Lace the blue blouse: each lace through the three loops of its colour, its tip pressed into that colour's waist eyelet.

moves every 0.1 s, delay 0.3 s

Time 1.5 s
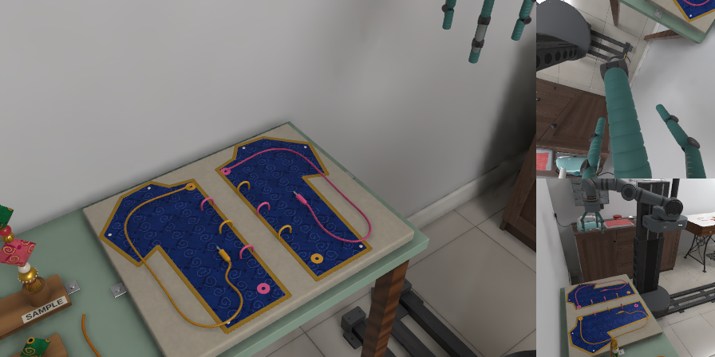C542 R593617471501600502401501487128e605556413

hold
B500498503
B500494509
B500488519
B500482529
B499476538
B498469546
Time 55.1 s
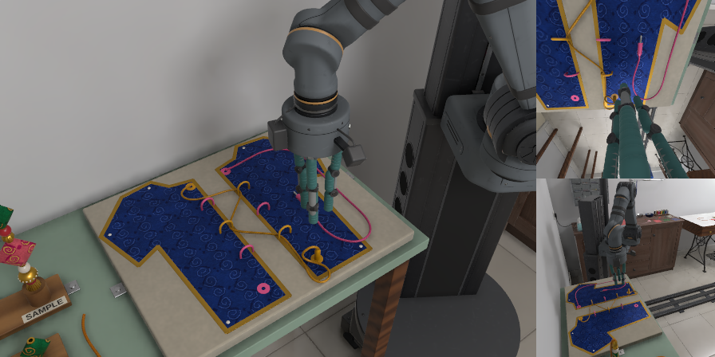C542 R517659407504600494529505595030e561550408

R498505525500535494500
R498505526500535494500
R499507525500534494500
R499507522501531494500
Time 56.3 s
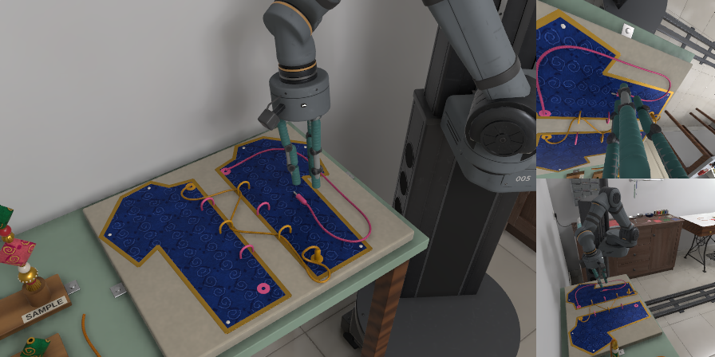C542 R515664432510598484599491508030e550555425

R498503492500500500492
R496508484500501500500
R496516483
R498521489
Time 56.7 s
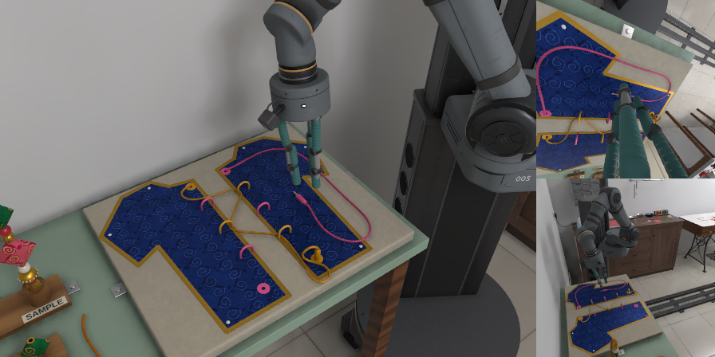C542 R515664432510598485599491508030e550555424

R499517495
R499510499499500500486
R500505500
hold
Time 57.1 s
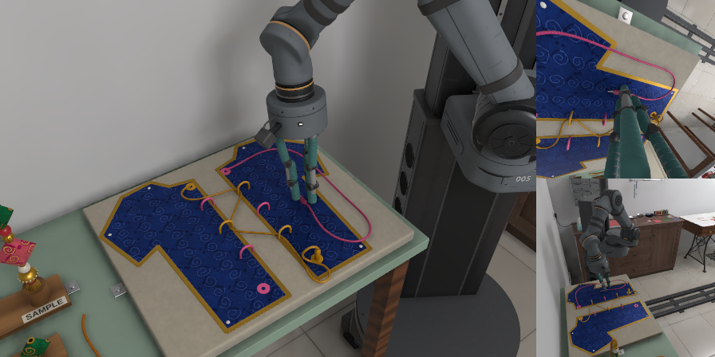C542 R514671425511598484599490507022e546559423

R500500500
hold
R500500500500500500495
hold
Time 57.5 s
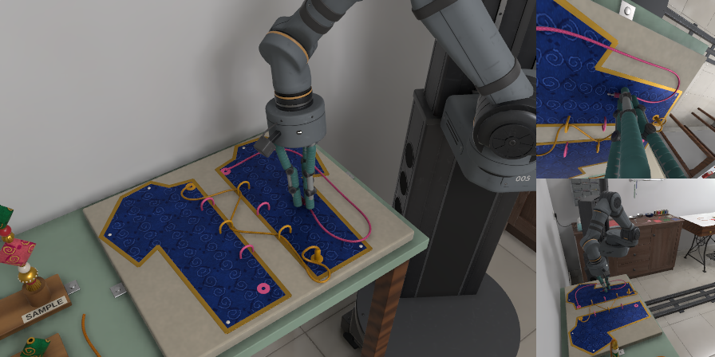C542 R514673425511598484599490508012e545560423

R497497503501497500500
R494495507501491500500
R488495514500480500500
R482497520499471500500
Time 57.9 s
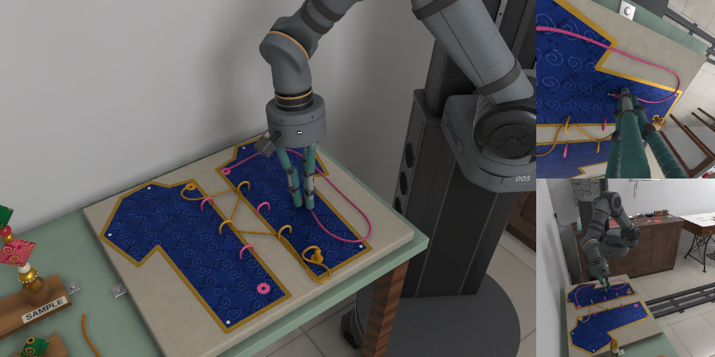C542 R514673425511598484599490508012e545560423

R480499523499466500500
R480500523500464501500
R481500520500463501500
R480500517500463500500
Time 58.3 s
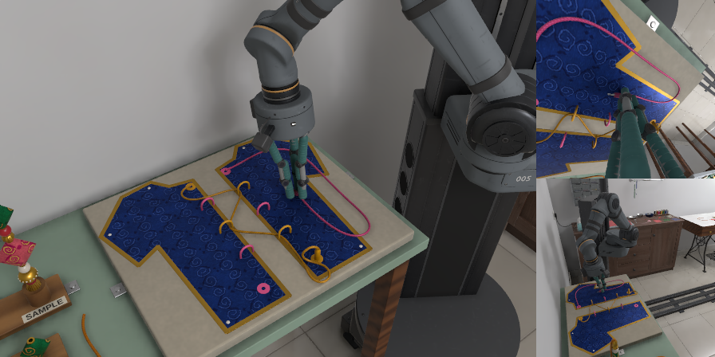C542 R508671432516598488591490540012e538562427

R477500514500463500500
R476500512500463501500
R476500510500463501500
R476501508500463501500
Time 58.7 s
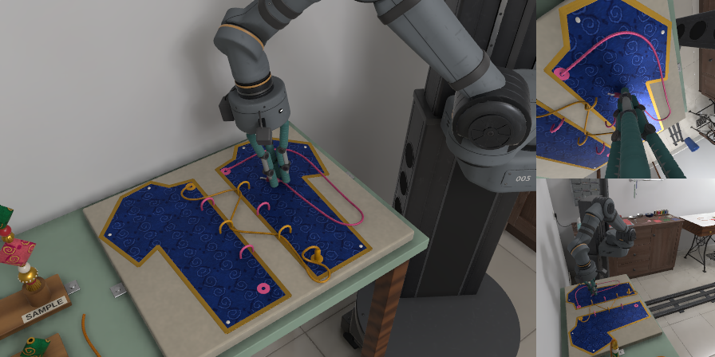C542 R499671441519598498556490582012e530566429

R475501506500463501500
R475500504500464501500
R476500500500463501500
R476500496500463500500
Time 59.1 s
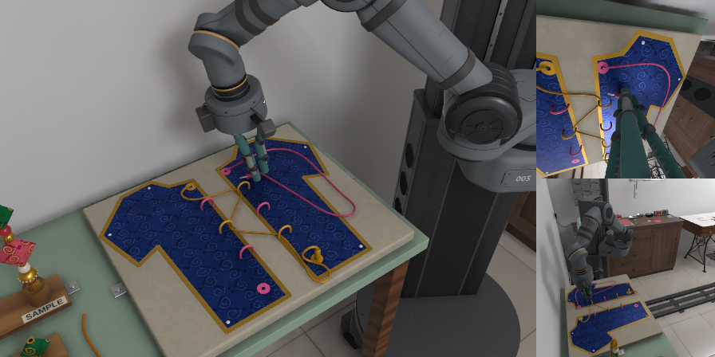C542 R488671445517598509503491599012e524568428

R477500492500464500500
R477500491499463500500
R478500489499463501500
R480500488500465501500
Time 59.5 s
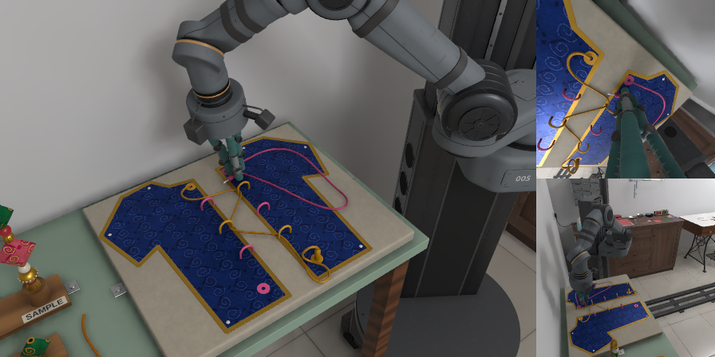C542 R479671444511598516457491590012e522570427

R485500490500472501500
R490499493500481500500
R494499497500489500500
R497500498500495500500
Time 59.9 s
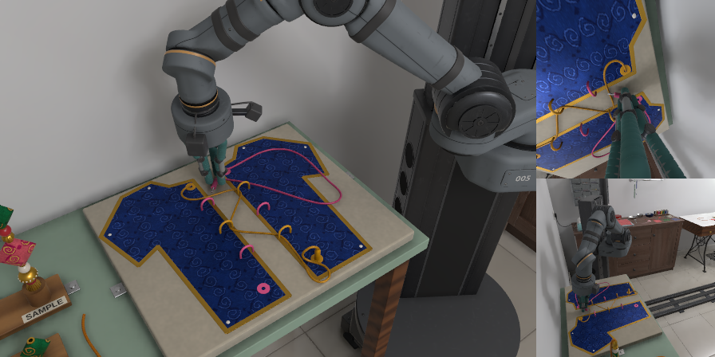C542 R470671440501598519416491554012e520570423

hold
hold
hold
R499501497500496500500
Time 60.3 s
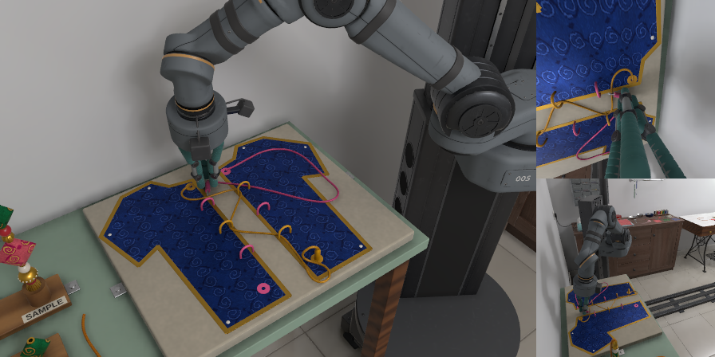C542 R466671437497598519407491536012e520570422

R497502492500490500500
R496503487500483501500
R496503485499478501500
R497503485499477500500
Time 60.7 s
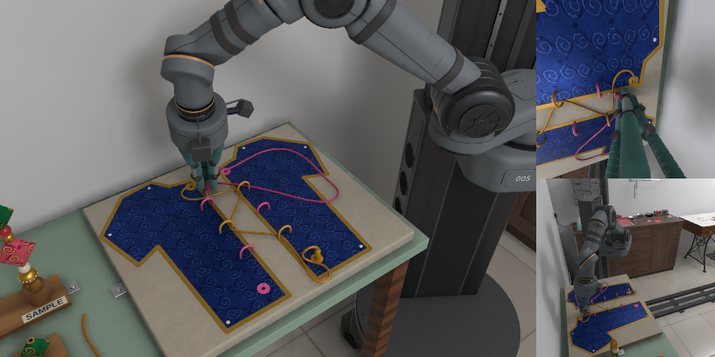C542 R466671437497598519406491532012e520570422

R498502487500479500500
R499502490500483500500
R500501493500489500500
R500501496500495500500
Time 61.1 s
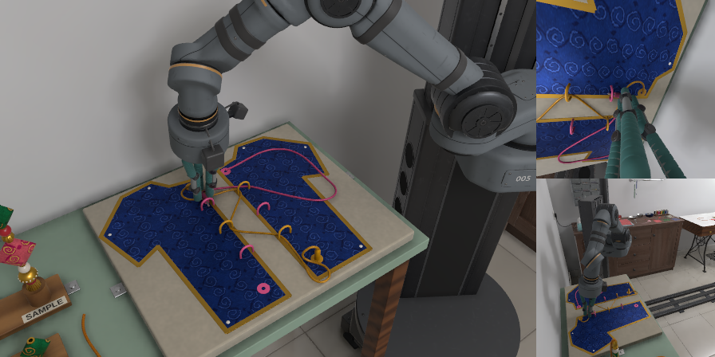C542 R464673430490598516401490497012e522568419

R500500499500498500510
R500500500500499500506
hold
hold
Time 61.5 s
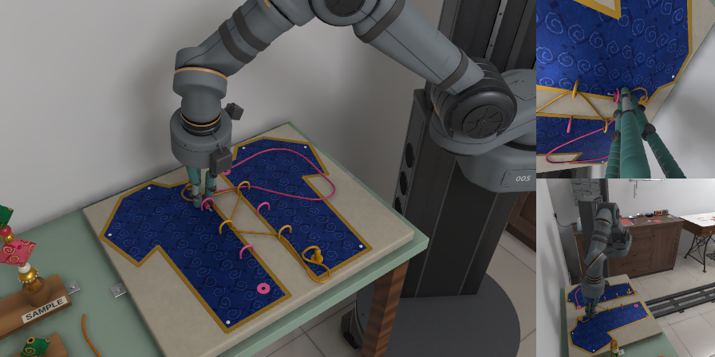C542 R464673428488598515401490487012e522568419

hold
R500497500499501499500
R500492500497501498500
R499487500497504499500
R500485500497509500500
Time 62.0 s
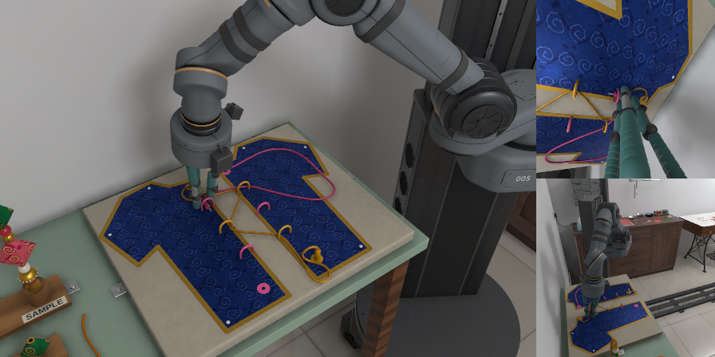C542 R464673428488598515401490486018e522568419

R500488495497515501500
R501493490498519501500
R501498488498517501500
R501501489498512501500
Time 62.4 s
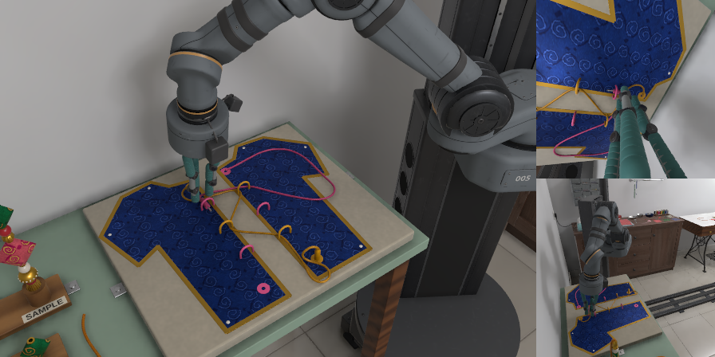C542 R464667428490599512401490496018e523566420

R501502493499506500500
R501501497500502500500
R500500499500501500500
hold
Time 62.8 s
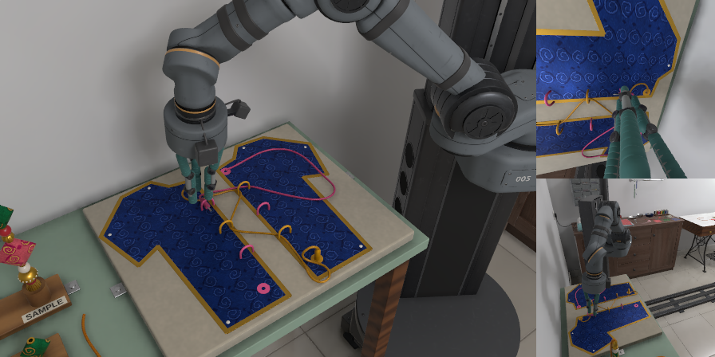C542 R465666423491599511402489518018e524566418

hold
hold
R502500499498506500496
R504500497497513500500
